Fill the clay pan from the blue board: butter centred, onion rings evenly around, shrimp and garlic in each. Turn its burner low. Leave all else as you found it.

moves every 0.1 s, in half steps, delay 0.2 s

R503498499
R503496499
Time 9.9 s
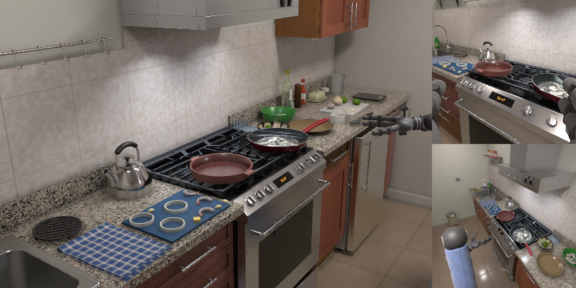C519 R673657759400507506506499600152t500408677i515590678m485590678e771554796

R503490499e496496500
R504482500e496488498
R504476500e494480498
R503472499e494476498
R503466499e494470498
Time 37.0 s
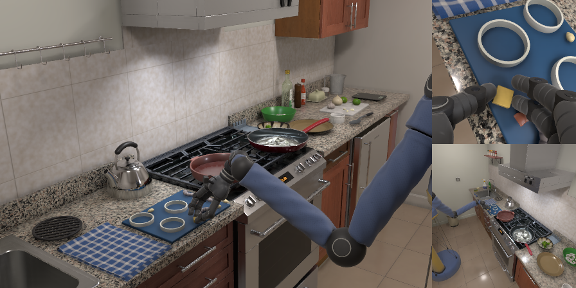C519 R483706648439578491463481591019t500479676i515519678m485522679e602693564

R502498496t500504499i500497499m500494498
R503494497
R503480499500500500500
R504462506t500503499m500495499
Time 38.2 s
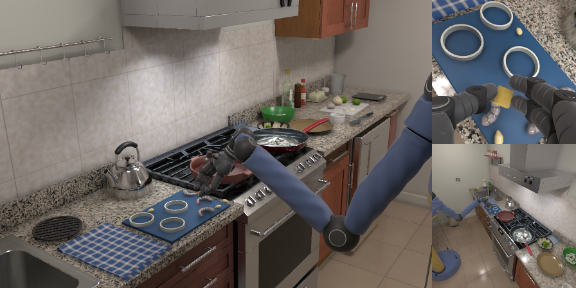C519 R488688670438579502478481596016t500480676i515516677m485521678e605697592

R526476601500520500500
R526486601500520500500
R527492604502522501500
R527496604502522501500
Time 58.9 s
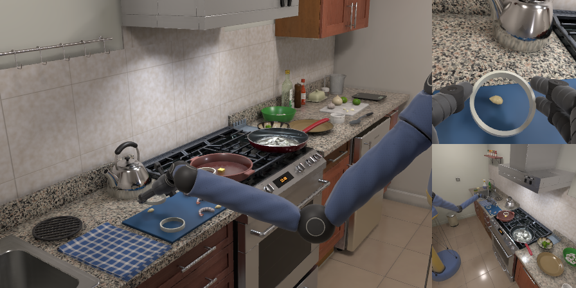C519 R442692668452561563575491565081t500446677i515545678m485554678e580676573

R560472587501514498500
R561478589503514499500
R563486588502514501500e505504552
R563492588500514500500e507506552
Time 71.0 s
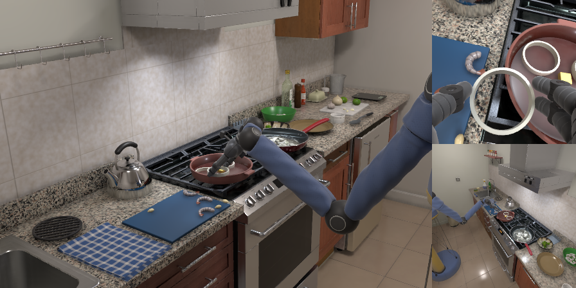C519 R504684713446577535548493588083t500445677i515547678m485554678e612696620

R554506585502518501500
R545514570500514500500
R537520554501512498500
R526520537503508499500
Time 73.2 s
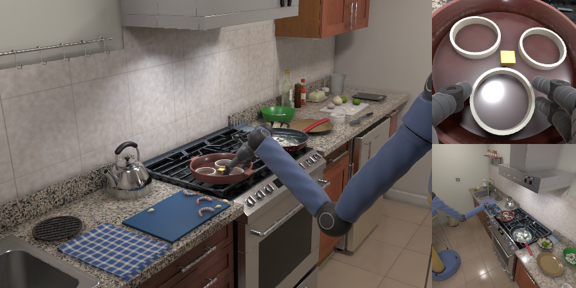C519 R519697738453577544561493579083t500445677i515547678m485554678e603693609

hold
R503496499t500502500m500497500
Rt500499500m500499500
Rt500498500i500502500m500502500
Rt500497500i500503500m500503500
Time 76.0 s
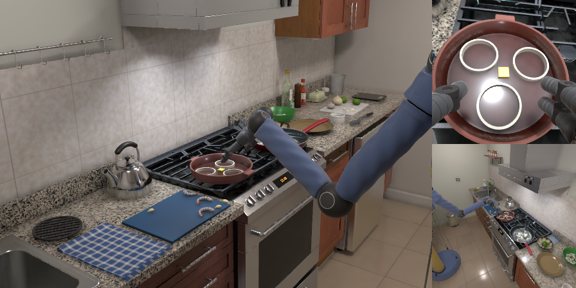C519 R519679738453577544561492579098t500439677i515559678m485560678e603674608

Rt500498500i500502500m500501500
Rt500491502i500509502m500508502
Rt500481502i500516502m500514502
Rt500478501i500526500m500525500
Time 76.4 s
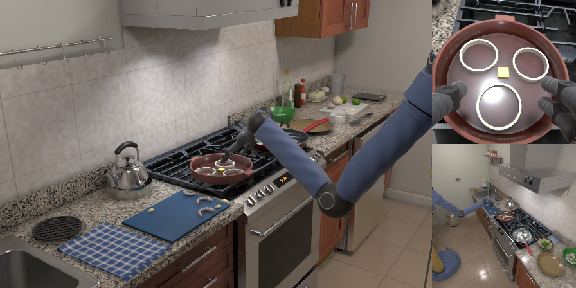C519 R519679738453577544561492579100t500438677i515560678m485560678e603674608

Rt500479499i500518500m500523499
Ri500513498m500516498
Ri500506499m500507499
Rt500496499i500504499
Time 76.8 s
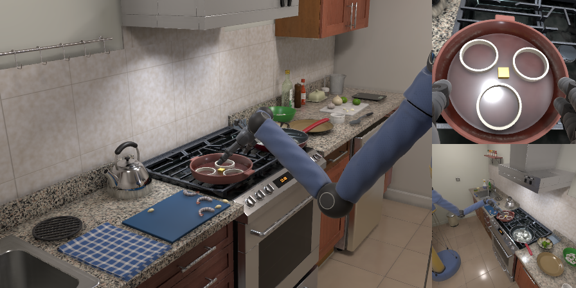C519 R519679738453577544561492579151t500413678i515586679m485587679e603674608

Rt500499499
R503480499t500507499i500492500m500492500
R503448499501500498500t500512500i500488500m500488500
R503426499500498496500t500511500i500489500m500489500e534496602
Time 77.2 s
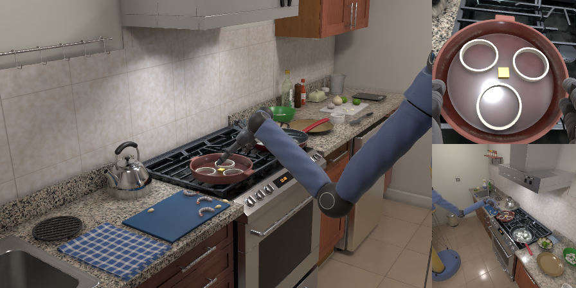C519 R519679738453577544561492579152t500408677i515590678m485591678e603674608

R504428502498494495500t500509499i500490499m500490499e546490626
R500436500499492493500t500507499i500490499m500489499e563486638
R501442498499492493500t500506500i500489500m500489500e572478637
R496440490497490490500t500506500i500488500m500488500e562470624
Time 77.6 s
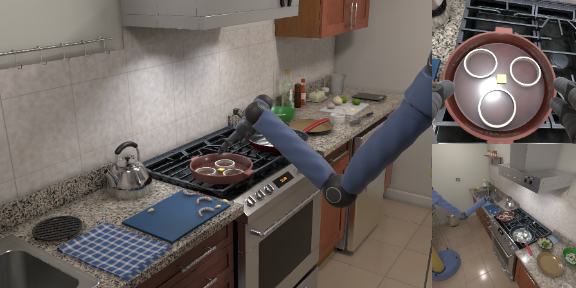C519 R518666738454578543559490580131t500422677i515575678m485575678e611674627

R475436462494486487500t500507500i500488500m500488500e544458611
R456444433493482484500t500508500i500488500m500488500e514450588
R445462413493482486500t500508500i500488500m500488500
R439480406494482489500t500508500i500488500m500488500
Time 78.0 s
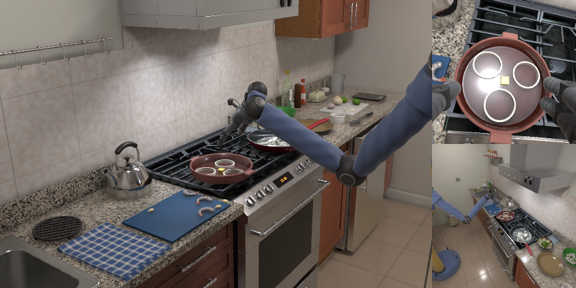C519 R514656733459582539552486584108t500430677i515561678m485561678e628668657

R435490405494482489500t500509500i500488496m500488496
R439494406494484489500t500509500i500488491m500488491
R438494408494484489500t500510500i500487485m500487485
R441504411493484486500t500510500i500488486m500488486
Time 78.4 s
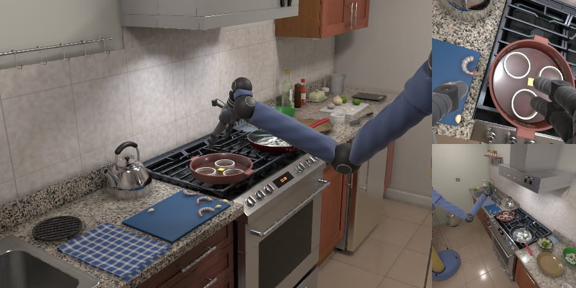C519 R502653714464588532541484590084t500440677i515546676m485546676e625660667

R445528417490480483500t500510496i500489490m500489490
R456556433488480482500t500512490i500490496m500490496
R472584458486480481500t500512485i500492499m500492499
R490598483487482480500t500512486
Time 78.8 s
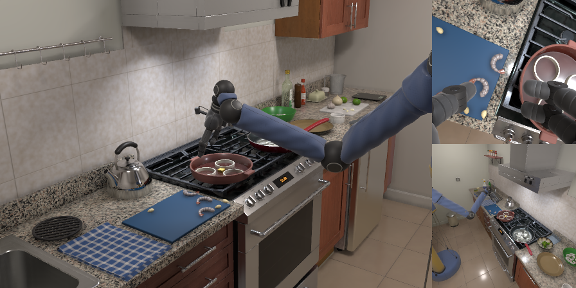C519 R490658696471593523528485595057t500452675i515531661m485531661e614656663

R500606496488482482500t500510491i500497500m500497500e468518440
R503604499488484482500t500508496e471514445
R501600498490486483500t500506499e466508445
R501590498492486484500t500505500e465502453
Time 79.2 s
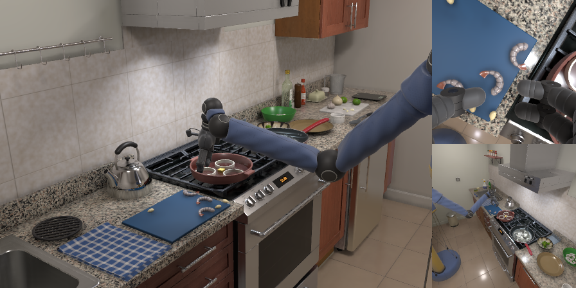C519 R487680693483598511513491599035t500467659i515525660m485525660e607660651

R503578499493488486500t500501500e468498461
R501558498495492491500t500503500e471496471
R503526499497496497500e481494484
Re489496491
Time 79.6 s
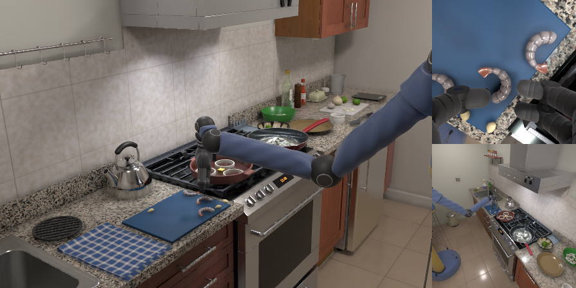C519 R487699693494600502503498600030t500472659i515524660m485524660e602662642

hold
R503494499
hold
hold
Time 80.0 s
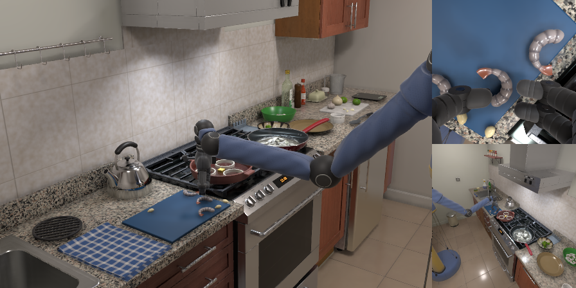C519 R487702693495600501501499600028t500474659i515524660m485524660e601662640

R502496501
R502496501
hold
hold
R506514500
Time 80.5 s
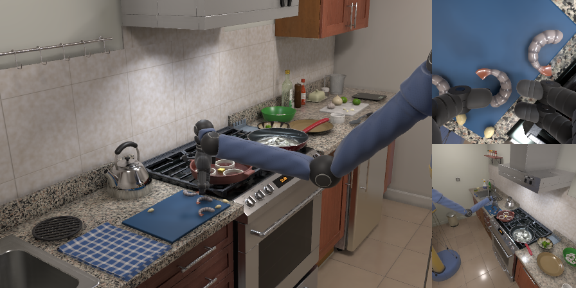C519 R487702693495600501502499600028t500474659i515524660m485524660e600662640

R510532502
R508540501
R506534500
R504526500
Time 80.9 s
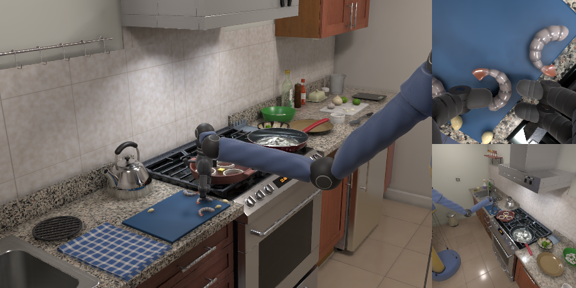C519 R488707693495600501502499600028t500474659i515524660m485524660e601663639

R503516499503500499500
hold
R503498499
hold
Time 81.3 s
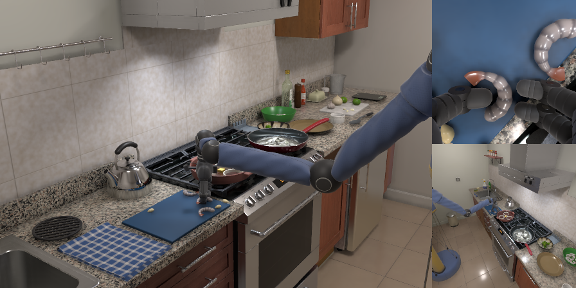C519 R488713694496600502501498600028t500474659i515524660m485524660e600664635

hold
hold
R503498499
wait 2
Rt500504500i500495500m500495500
R503498497
Rt500504500i500495500
Rt500503500i500495500m500495500
R503498499t500503500i500495500m500496500
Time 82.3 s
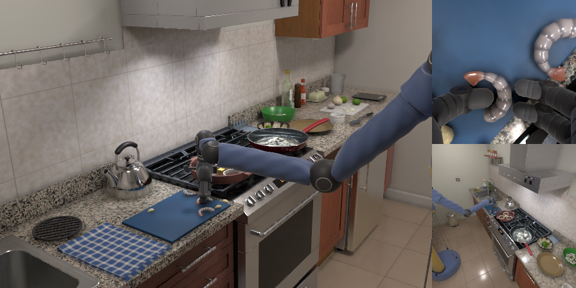C519 R488713694496600502501498600022t500477659i515521660m485521660e600664635

Rt500503500i500495500m500496500
Rt500503500i500495500m500496501
Rt500499500i500499499m500500501
Rt500501499i500499499m500499500
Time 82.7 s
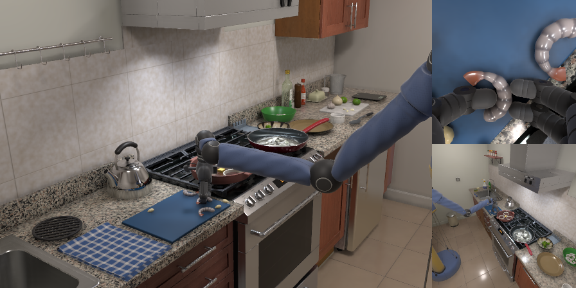C519 R488713694496600502501498600014t500480658i515516660m485517660e600664635

Rt500502498i500498498m500499499
Ri500498499
Rt500503499i500497499m500498499
hold
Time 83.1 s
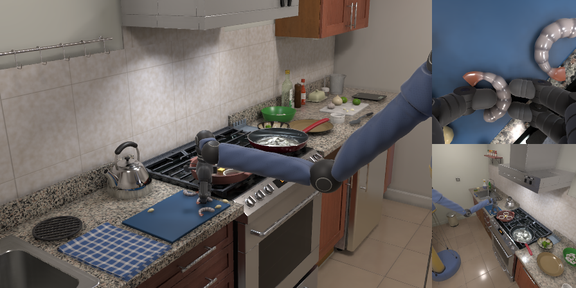C519 R488713694496600502501498600013t500480658i515515660m485515659e600664635

Rm500498500
hold
R503492499
R503486499
R503474499
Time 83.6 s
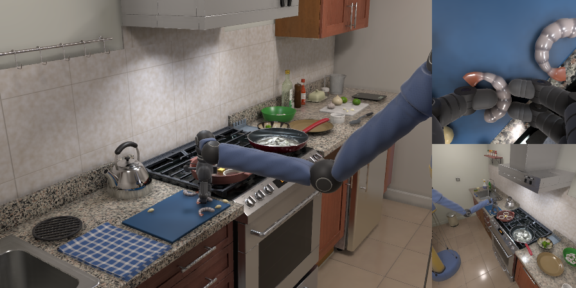C519 R488713694496600502501498600012t500481658i515515660m485515659e600664635

R502458501501500503500
R504442506504500506500
R505430515510500513500
R505424530516502519500
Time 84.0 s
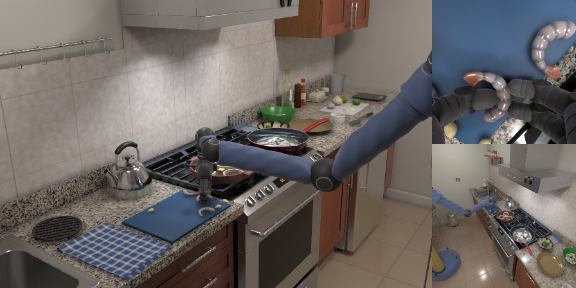C519 R488709694495600503501498600012t500481658i515514660m485515660e601664637

R506424543523502524500
R506436561522502520500
R502454581517502507500
R500472597512502498500
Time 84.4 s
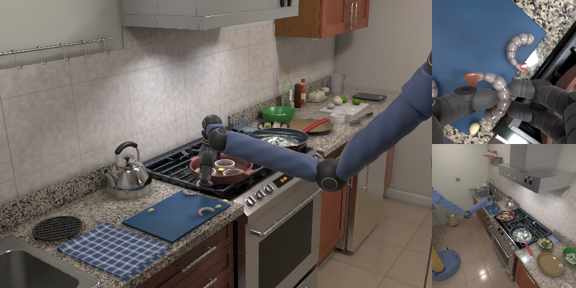C519 R488694700482597514503487599012t500481658i515514660m485515660e607666641

R499486603509502495500
R501494604507502494500
R502494602507502492500t500503499m500497498
R502494600509502493500
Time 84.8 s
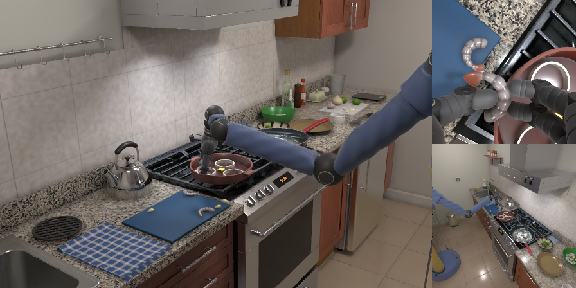C519 R488688720481596523505478597012t500481658i515514660m485515660e604661647

R504500592507502492500
R503512579505502489500
R500524558498500484500
R501524535494500487500
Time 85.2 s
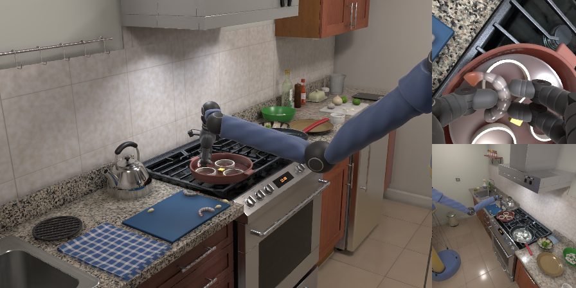C519 R488688742487595527505473596012t500481658i515514660m485515659e597651654

R502512512496500494500
hold
hold
hold
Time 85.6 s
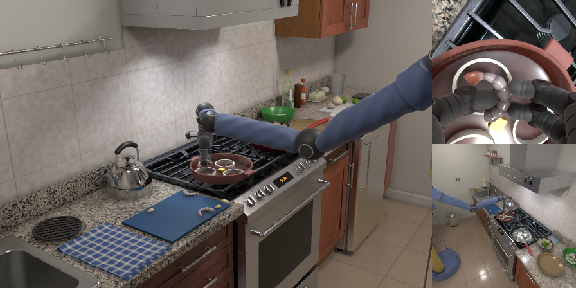C519 R487693751496597524503476597012t500481658i515514660m485515659e591641658

hold
R504510502
R505524504
R504530502
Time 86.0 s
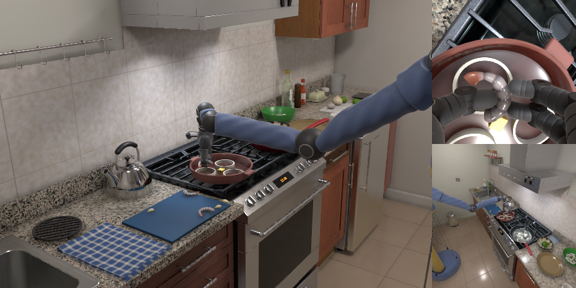C519 R488693751496597524503476597012t500481658i515514660m485515659e591641658

R504524500
R503518497
R503512497
hold
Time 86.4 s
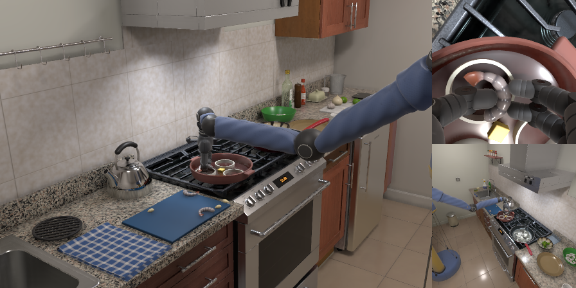C519 R488699752496597524503476597012t500481658i515514660m485515659e590642656

hold
R504494500
hold
hold
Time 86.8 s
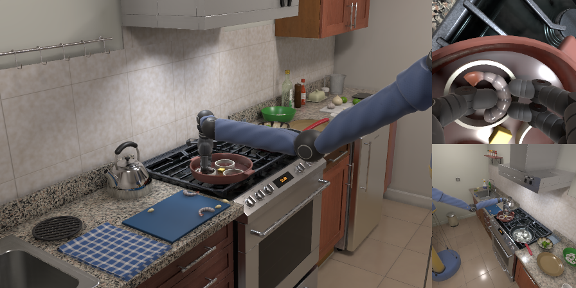C519 R488702752496597524503476597012t500481658i515514660m485515659e590642655

hold
R505494498
hold
R505494498
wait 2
Rt500502499m500498499
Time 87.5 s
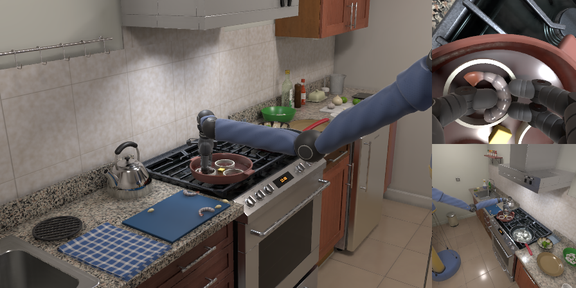C519 R488701752496597524503476597012t500481658i515514660m485515659e590642655

Rt500501500i500499500m500499500
Rt500499500i500501500m500501500
Rt500498500i500502500m500502500
Rt500496500i500504500m500504500
hold
Rt500498500i500505500m500503500
Rt500501500m500502500
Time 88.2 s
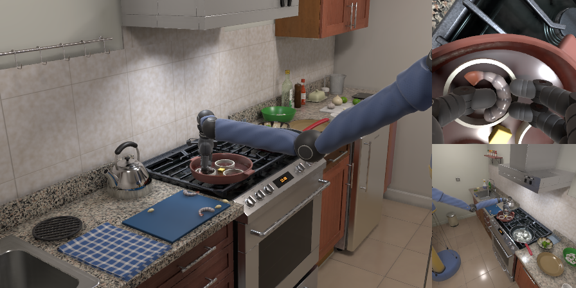C519 R488701752496597524503476597016t500479658i515516660m485517659e590642655

Rt500501500m500502500
hold
R503492497
R504476495
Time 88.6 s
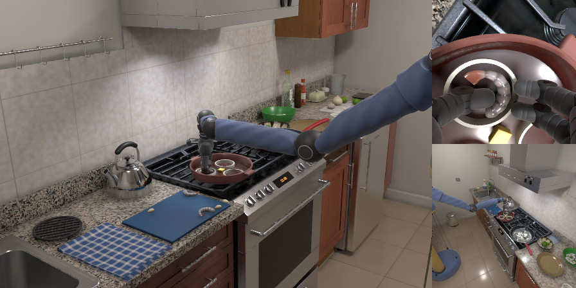C519 R488701752496597524503476597021t500478658i515521660m485520660e590642655

R503458493501500503500
R505442476507498509500
R507436455511494515500
R510448428508492516500
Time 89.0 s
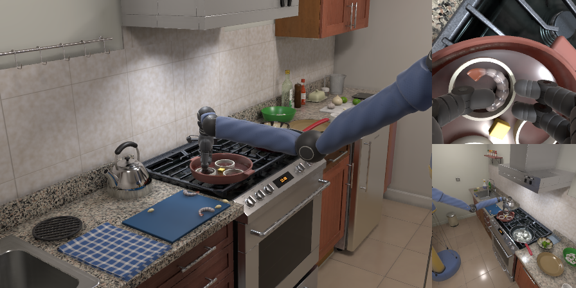C519 R488696751494597525503475597021t500478658i515521660m485521660e591643656

R509464409503492514500
R505484398499490508500
R503492398496490505500
R503498396495490502500
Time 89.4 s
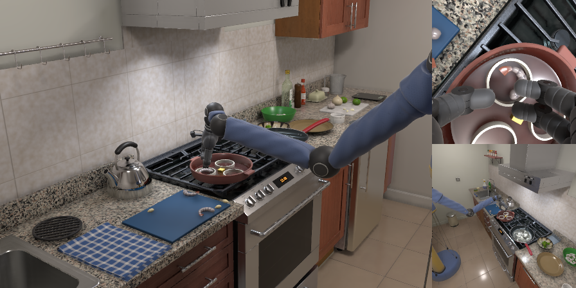C519 R489687734482594529500470596021t500478658i515521660m485521660e602657651

R505498398495490502500
R505496396494490504500
R505496396492490503500
R505500396493490501500
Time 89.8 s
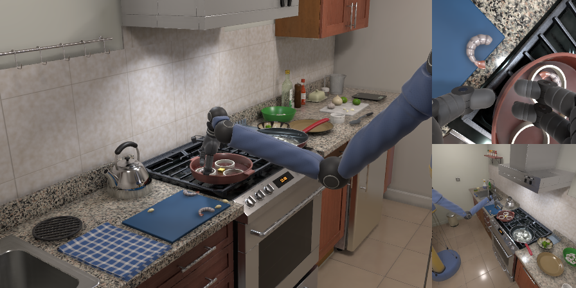C519 R489687713477594525494473596021t500478658i515521660m485521660e610665645

R503508398493490501500
R502520399491488496500
R502530406487488488500
R500538414483490482500e478496480
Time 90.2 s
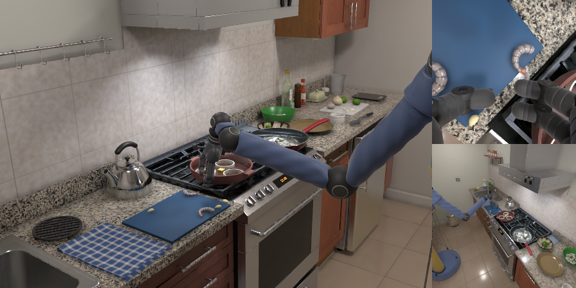C519 R490689691474595519487477596021t500478658i515521660m485521660e615672639

R500542426482492480500e469490481
R501542440482494480500e468490478
R502536451485494483500e470492477
R503518471
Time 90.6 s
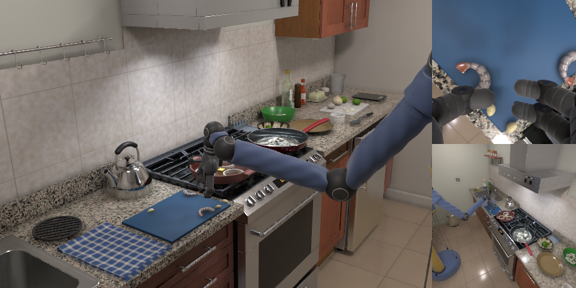C519 R490698674486599507478490597021t500478658i515521660m485521660e613672635

hold
hold
hold
R501496498
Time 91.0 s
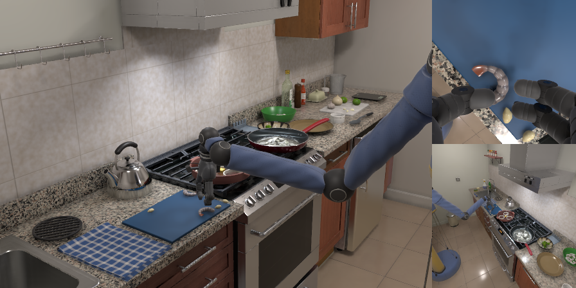C519 R490702669491600502476496597021t500478658i515521660m485521660e611672633

hold
R499498497
hold
hold
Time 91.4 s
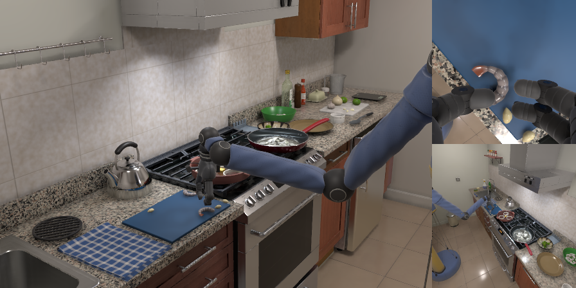C519 R490702669491600502476496597021t500478658i515521660m485521660e611672633

R503496499
hold
hold
R502514496t500497500i500503500m500503500
R502532494
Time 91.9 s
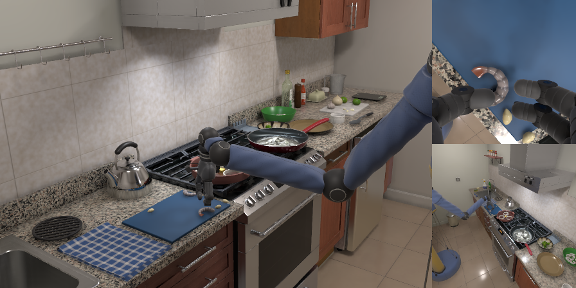C519 R490702669491600502476496597021t500478658i515521660m485521660e610672632

R504540495
R503534499500500500500
R503526499
R503516499
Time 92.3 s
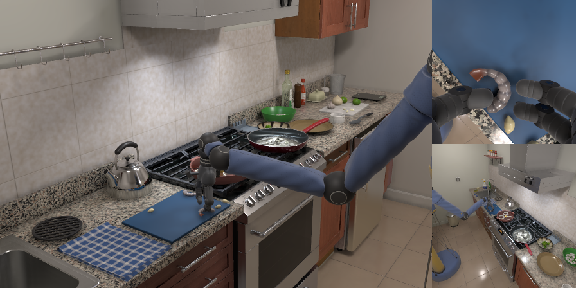C519 R490708669491600502476496597026t500475658i515524660m485523660e611673629

hold
hold
Rt500505501i500495500m500497501
Rt500506501m500496501
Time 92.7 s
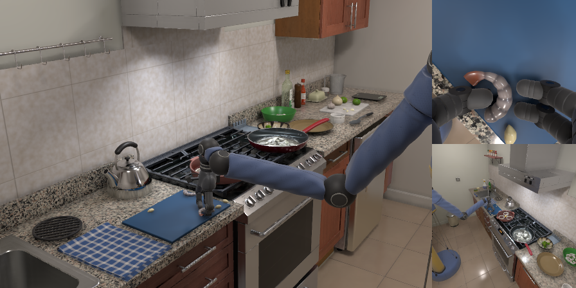C519 R490713669491600502476496597026t500475658i515524660m485523659e610674626

Ri500495500
Rt500504500i500494500m500495500
Ri500495500m500495500
Rt500502500i500495500
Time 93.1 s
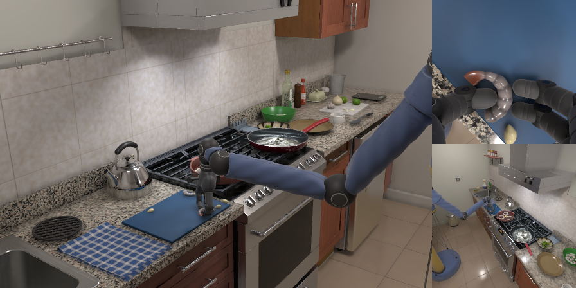C519 R490713669491600502476496597017t500480659i515519660m485520660e610674626

Rt500498499i500499499m500500501
Rt500500499i500499499m500500499
Rt500501498i500498498m500499499
R503492497
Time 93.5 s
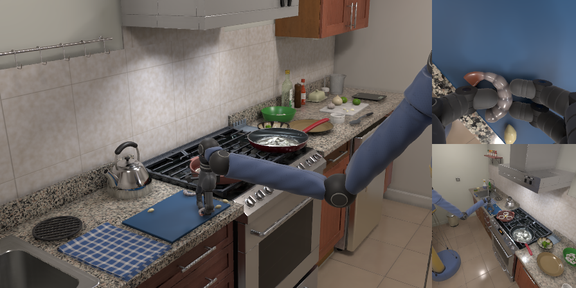C519 R490713669491600502476496597013t500481659i515516660m485517660e610674626

R503482499t500503499
R503466503m500498500
R504452512501498503500i500498500
R507446531504490506500
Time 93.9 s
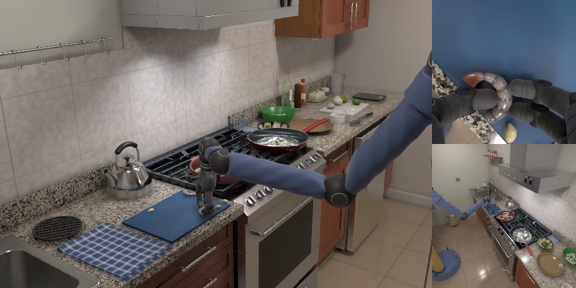C519 R490711669491600502476496597012t500481658i515515660m485517659e611674627

R511446548509482510500
R514446566513476516500i500497499m500498499
R516446578514474519500
R517450587516472519500
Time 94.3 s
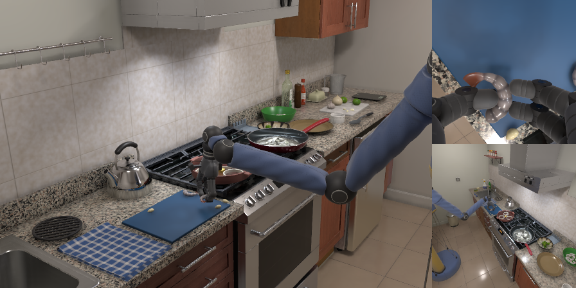C519 R491700677485599505467490594012t500482658i515515660m485517660e612673631

R517454591517470518500
R517462596516470513500
R517470602514470508500
R516482604510472502500
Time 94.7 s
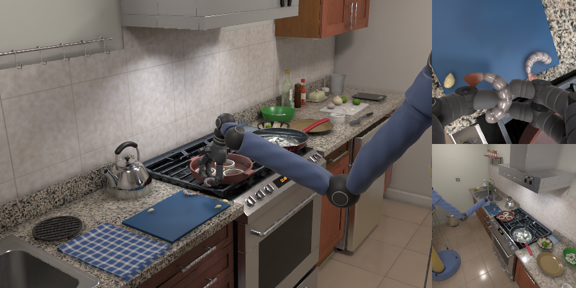C519 R493690696471595510450476583012t500482658i515515660m485516660e614675628

R515490607509472499500
R517494608508470497500
R518494611509470495500
R518494611510470496500
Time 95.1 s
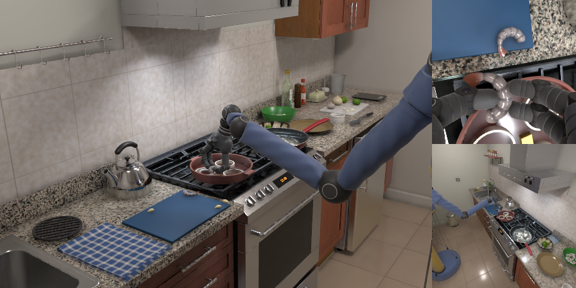C519 R496688719467594509434470569012t500482658i515515660m485516660e608671629

R517496608510472497500
R517494608508472497500
R517496608508470497500
R516502604506470496500
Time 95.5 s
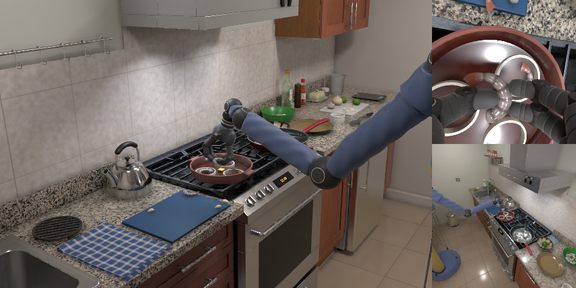C519 R499688743468595507420469551012t500482658i515515660m485516660e601663639

R514508594504472495500
R512518578499476491500
R509524558495482491500
R507516531496492494500
